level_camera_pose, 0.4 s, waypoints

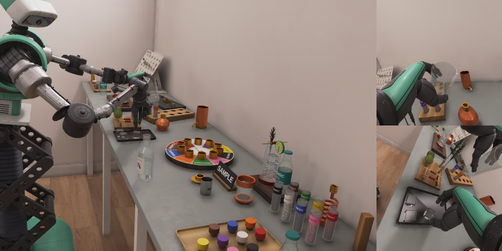R -197 493 1537, 0 100 0, 0 0 100, 40, tips 15 19 124, 23 74 125, 6 74 125, -10 40 66, -21 39 60. L -156 368 1707, 70 70 16, -45 60 -66, 53, tips 15 -14 125, 24 -81 125, 6 -82 125, -10 -43 56, -22 -42 51. Base. Camera 568, 2 30 95, 100 -7 0
R451623634500600500500500600040t500500500i500500500m500500500r500500500l500500500 L461592677570570516455560434053t500500500i500500500m500500500r500500500l500500500 B500500500

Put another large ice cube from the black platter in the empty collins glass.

R451632633500600500499500600039t500502500i500498500m500499500 L461592677570570516455560434038t502469493i499514498m501515497
